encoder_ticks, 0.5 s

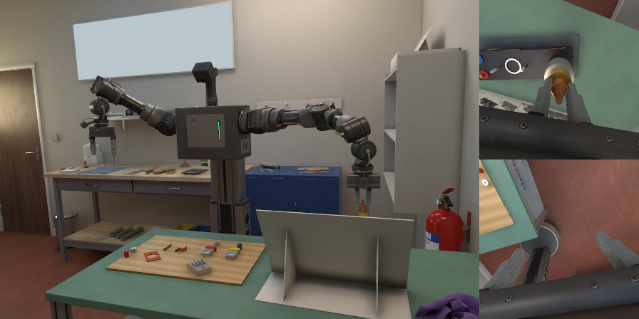R joints 140 46 -130 115 -76 29 151, 454 -365 390, 0 0 -100, 0 -100 0, 110. L joints 107 70 -132 46 -74 22 76, 396 769 196, 0 0 -100, -16 99 0, 23. Torso joints 874. Base. Camera 1714 855 557, -91 -39 -14, -39 92 -4
3646,2572,568,3361,1188,2381,3766,110,3260,2844,547,2574,1204,2299,2915,23,874,0,0,2048

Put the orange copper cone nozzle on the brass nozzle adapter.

3649,2570,568,3358,1185,2386,3764,110,3291,2838,488,2587,1225,2325,2150,0,871,0,0,2048
